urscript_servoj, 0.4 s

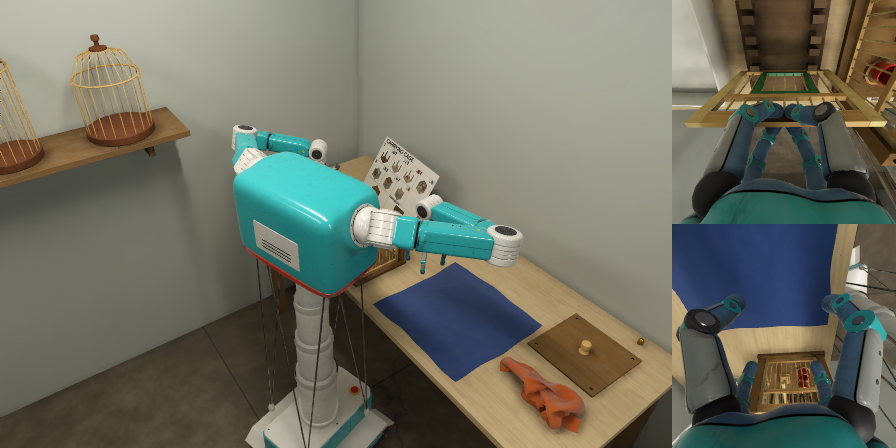R joints 55 73 -66 141 76 -84 -35, 287 -269 235, 1 -1 -100, -43 90 -1, 100, tips 0 -57 123, 56 0 123, 0 56 123, -56 0 123. L joints 51 69 -63 114 -103 81 -5, 397 320 194, 0 0 -100, 49 -87 0, 8, tips 0 11 122, 10 0 122, 0 -11 122, -10 0 122. Torso joints 586. Base. Camera -884 -936 1353, 60 55 -59, 66 -75 -2
servoj([0.9612, 1.2769, -1.1475, 2.4648, 1.3265, -1.4712, -0.6178]) # right
rq_move(54) # right
set_thumb([0.000, -0.057, 0.123]) # right
set_index([0.056, 0.000, 0.123]) # right
set_middle([0.000, 0.056, 0.123]) # right
set_ring([-0.056, 0.000, 0.123]) # right
servoj([0.8962, 1.2059, -1.0950, 1.9925, -1.8050, 1.4082, -0.0929]) # left
rq_move(239) # left
set_thumb([0.000, 0.011, 0.122]) # left
set_index([0.010, 0.000, 0.122]) # left
set_middle([0.000, -0.011, 0.122]) # left
set_ring([-0.010, 0.000, 0.122]) # left
set_torso([0.586])
set_base([0.000, 0.000, 0.0000])

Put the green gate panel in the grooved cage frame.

rq_move(53) # right
set_index([0.057, 0.000, 0.123]) # right
set_middle([0.000, 0.057, 0.123]) # right
servoj([0.9319, 1.2370, -1.0642, 2.0224, -1.7498, 1.4501, -0.0888]) # left
rq_move(255) # left
set_thumb([0.000, -0.002, 0.114]) # left
set_index([-0.011, 0.000, 0.109]) # left
set_middle([0.000, 0.009, 0.110]) # left
set_ring([0.008, 0.000, 0.109]) # left
set_base([0.000, 0.000, 0.0004])
